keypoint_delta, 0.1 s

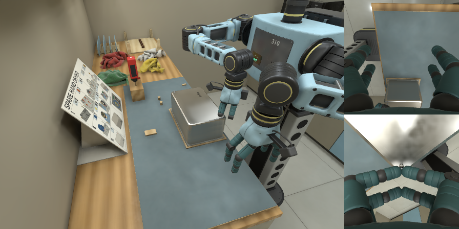R 196 451 556, -1 100 1, 41 0 91, 0, tips 19 -7 109, 19 8 109, -19 6 108, -19 -6 108. L 195 398 314, 0 100 1, -96 0 -28, 95, tips 18 56 132, 19 -56 131, -19 -56 131, -19 56 131. Base. Camera 1440, -2 62 79, 100 3 0

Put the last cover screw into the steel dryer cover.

R500505500t500504497i500494496m500497497r500504497 L500500500496500499504500501t500500500m500500500r500499500 B500500500
